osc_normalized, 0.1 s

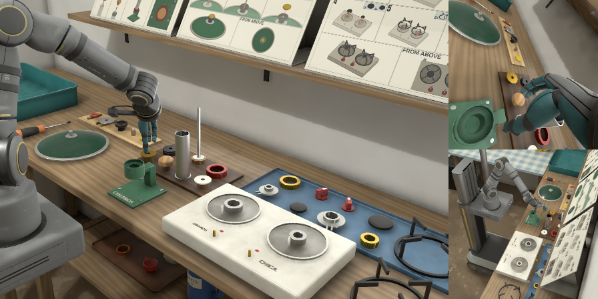R 468 44 949, -1 -1 -100, 75 66 -1, 60, tips 13 3 105, 18 75 106, 3 76 105. Base. Camera -252 -895 1499, 66 61 -43, 69 -73 2

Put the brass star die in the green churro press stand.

[0.080, 0.112, -0.054, 0.000, 0.002, 0.051, -0.47, 0.000, 0.000, 0.000, 0.000, 0.000, 0.000, 0.000, 0.000, 0.000, 0.000, 0.000, 0.000]
